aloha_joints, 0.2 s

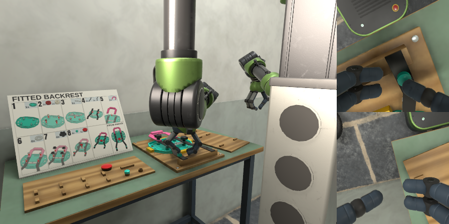R joints 29 -15 128 -37 -95 -120, 306 -424 168, 0 -1 -100, 15 99 0, 23, tips 0 -20 129, 12 20 131, -12 20 131. L joints -54 -9 102 -39 -107 -74, 309 26 44, 1 1 -100, 51 86 2, 22, tips 0 19 126, 12 -20 130, -12 -20 131. Torso joints 741. Base. Camera -286 511 355, 80 -56 -19, -57 -82 0
[-0.937, -0.160, 1.780, -0.686, -1.864, -1.293, 0.18, 0.000, 0.019, 0.126, 0.012, -0.020, 0.130, -0.012, -0.020, 0.131, 0.513, -0.257, 2.232, -0.650, -1.657, -2.098, 0.19, 0.000, -0.020, 0.129, 0.012, 0.020, 0.131, -0.012, 0.020, 0.131, 0.741, 0.000, 0.000, 0.000]

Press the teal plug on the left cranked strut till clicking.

[-0.932, -0.157, 1.746, -0.666, -1.834, -1.279, 0.20, 0.000, 0.022, 0.131, 0.012, -0.020, 0.130, -0.012, -0.020, 0.131, 0.513, -0.253, 2.232, -0.650, -1.661, -2.102, 0.18, 0.000, -0.020, 0.129, 0.012, 0.019, 0.131, -0.012, 0.019, 0.131, 0.740, 0.000, 0.000, 0.000]
